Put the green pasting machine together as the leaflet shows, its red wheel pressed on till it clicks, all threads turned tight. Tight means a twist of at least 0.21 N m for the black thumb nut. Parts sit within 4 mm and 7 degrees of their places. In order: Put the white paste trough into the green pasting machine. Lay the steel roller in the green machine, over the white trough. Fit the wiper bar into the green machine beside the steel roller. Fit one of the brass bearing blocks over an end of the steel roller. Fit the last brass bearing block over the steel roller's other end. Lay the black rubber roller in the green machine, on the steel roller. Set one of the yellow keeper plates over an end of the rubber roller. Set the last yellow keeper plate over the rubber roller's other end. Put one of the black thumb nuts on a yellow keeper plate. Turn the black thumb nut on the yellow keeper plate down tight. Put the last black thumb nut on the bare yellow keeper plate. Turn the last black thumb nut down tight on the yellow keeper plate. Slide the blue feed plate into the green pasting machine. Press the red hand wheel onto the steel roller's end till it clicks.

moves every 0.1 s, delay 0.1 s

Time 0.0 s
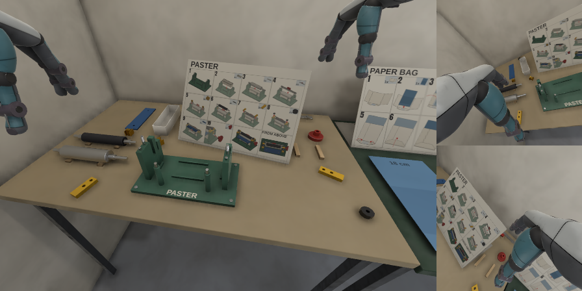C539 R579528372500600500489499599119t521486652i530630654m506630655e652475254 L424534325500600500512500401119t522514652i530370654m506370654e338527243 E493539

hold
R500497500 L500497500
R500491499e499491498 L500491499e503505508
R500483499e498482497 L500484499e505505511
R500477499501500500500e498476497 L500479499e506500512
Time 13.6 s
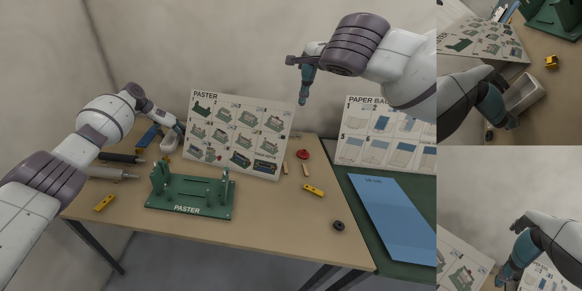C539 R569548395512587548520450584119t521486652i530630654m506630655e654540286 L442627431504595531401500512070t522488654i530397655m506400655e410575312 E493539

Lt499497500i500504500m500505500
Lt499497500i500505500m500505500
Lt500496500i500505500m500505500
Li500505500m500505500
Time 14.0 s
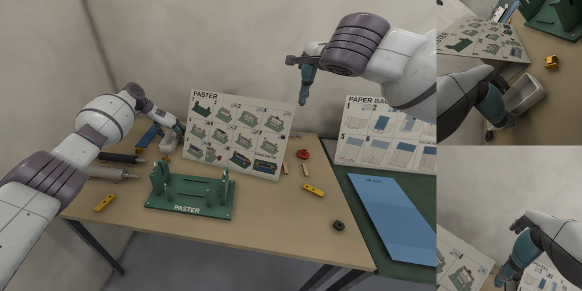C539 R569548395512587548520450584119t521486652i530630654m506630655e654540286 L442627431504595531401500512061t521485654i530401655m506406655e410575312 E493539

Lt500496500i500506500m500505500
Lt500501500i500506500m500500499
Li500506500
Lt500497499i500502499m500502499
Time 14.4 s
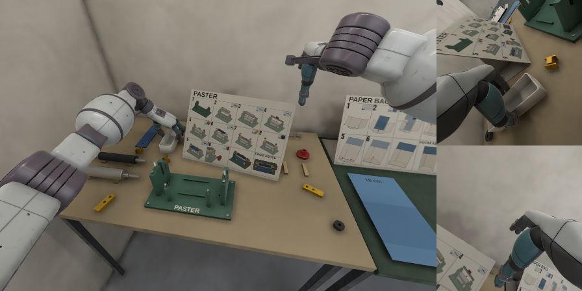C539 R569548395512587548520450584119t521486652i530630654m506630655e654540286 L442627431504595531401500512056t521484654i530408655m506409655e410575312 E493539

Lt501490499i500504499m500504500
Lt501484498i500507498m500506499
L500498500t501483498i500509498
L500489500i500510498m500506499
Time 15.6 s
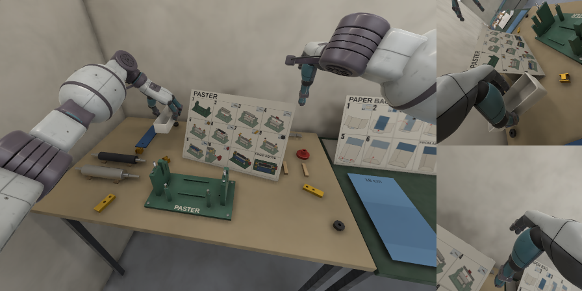C539 R569548395512587548520450584119t521486652i530630654m506630655e654540286 L442596431504595531401500512053t522483653i530409654m506410655e406562314 E493539

L510448480499487500500
L515465470498482500500
L518481462497479499500
L521493457497476498500e463520474
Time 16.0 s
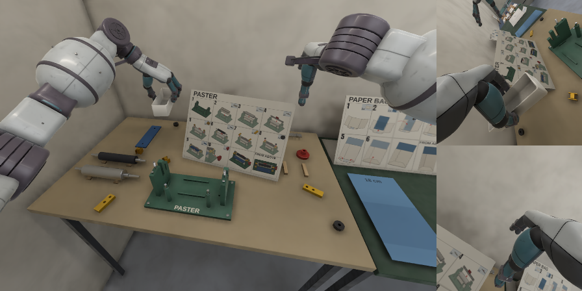C539 R569549395512587548520450584119t521486652i530630654m506630655e654540286 L446574423498595530400499495053t522483653i530409654m506410655e396560310 E493539

L524499452497472498500
L527504448497469498500
L528507446498468499500t500484498m500507498
L528506445499468499500
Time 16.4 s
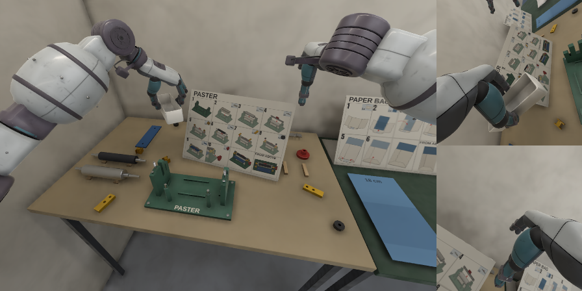C539 R569548395512587548520450584119t521486652i530630654m506630655e654540286 L456573403488597523411500455053t522483653i530409654m506410655e381567299 E493539

L529506444499468500500
L529506444500467501500
L529510445501467502500
L527515448501469503500
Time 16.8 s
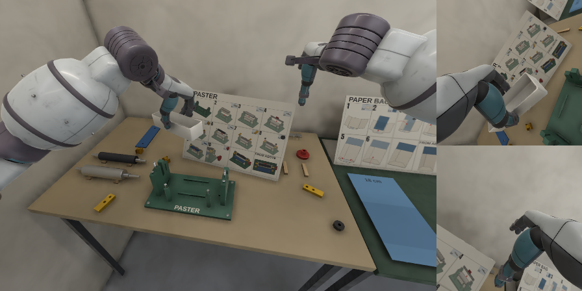C539 R569548395512587548520450584119t521486652i530630654m506630655e654540286 L468576379478596515442500419053t522483653i530409654m506410654e378571295 E493539

L523524457500474503500e522509513
L517532468500480503500e514502510
L511540480499487502500e506501504
L506543489499493501500e502510497
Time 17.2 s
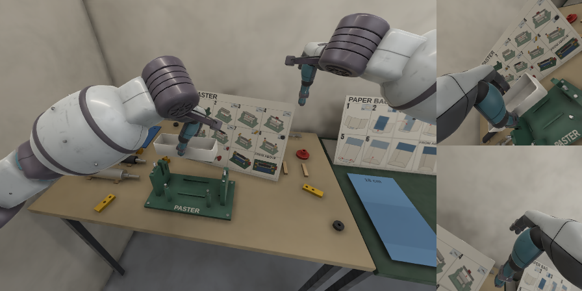C539 R569548395512587548520450584119t521486652i530630654m506630655e654540286 L477586360471595508477501403053t522483653i530409654m506410654e384574299 E493539

L502544495e500518492
L501546498e498521489
L500546500e497521488
L500543500e499518489
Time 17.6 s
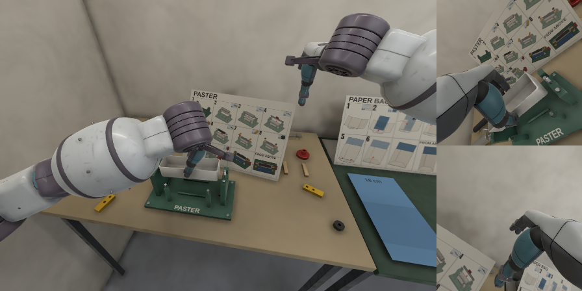C539 R569549395512587548520450584119t521486652i530630654m506630655e654540286 L478605357469595505484500401053t522483653i530409654m506410654e384581296 E493539

L500535500
L500523500
L500512500
hold
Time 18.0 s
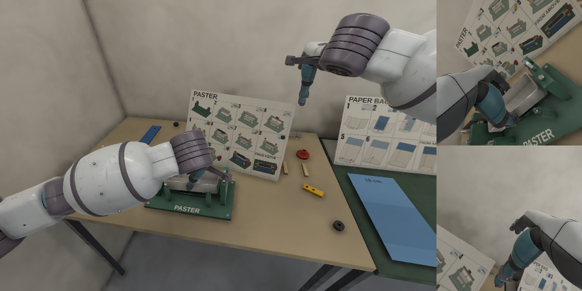C539 R569548395512587548520450584119t521486652i530630654m506630655e654540286 L478620357469595505483500401053t522483653i530409654m506410654e383588292 E493539

hold
hold
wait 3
L501501501501501502500
L502503503501502503500
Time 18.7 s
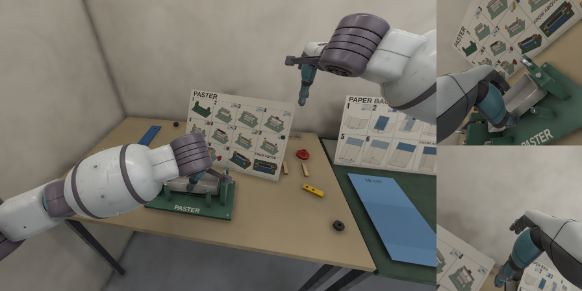C539 R569549395512587548520450584119t521486652i530630654m506630655e654540286 L478621357469595505483500401053t522483653i530409654m506410654e383588292 E493539

L502505503501501502500
L501507501
L500509500
L499508500
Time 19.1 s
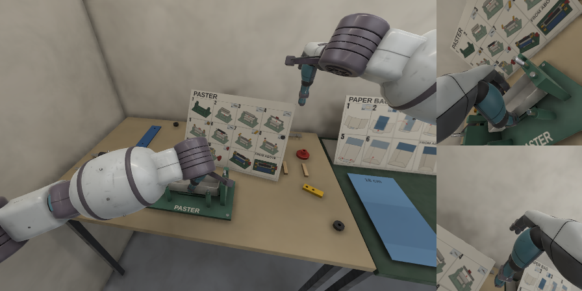C539 R569549395512587548520450584119t521486652i530630654m506630655e654540286 L479623358467594507482501402053t522483653i530409654m506410654e384589292 E493539

L499507500
hold
hold
L499501500500501500500
L499497499
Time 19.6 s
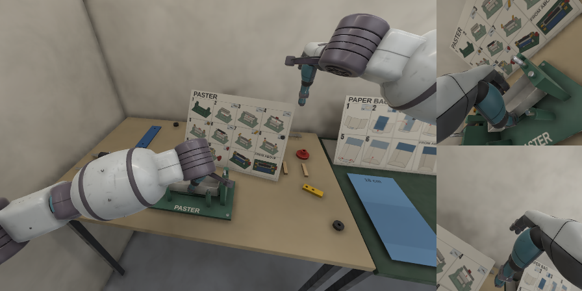C539 R569549395512587548520450584119t521486652i530630654m506630655e654540287 L479624358467594507482501402053t521483653i530410654m506410654e385589292 E493539

L499493500
L499490500t500484499i500509499m501508498
L500493500e500494503
hold
